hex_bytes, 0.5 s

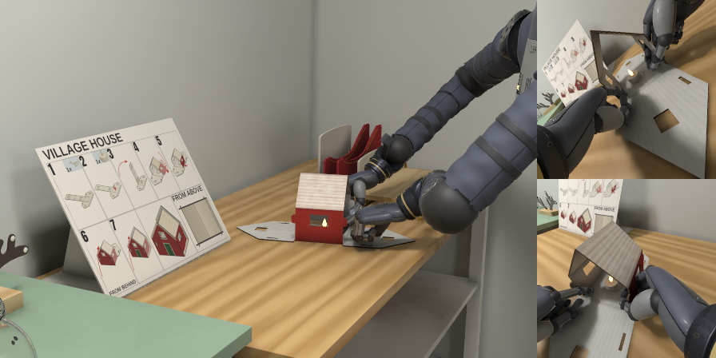R 177 492 1707, -15 78 -60, -97 -1 22, 0, tips 16 41 121, 18 54 123, 8 45 63, -10 43 56, -22 42 51. L 205 528 1589, -28 96 8, 92 29 -27, 0, tips 33 -78 95, 28 -110 122, 5 -40 64, -10 -38 59, -22 -37 55. Base. Camera 520, 0 23 97, 100 0 0

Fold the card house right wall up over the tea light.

8068018347FA9397F5FFF8017ED80A7FE8108068008008008008008008008008007FA80780580A8297F4FFF80080080080C7FE801800800800800800800800800800800800800
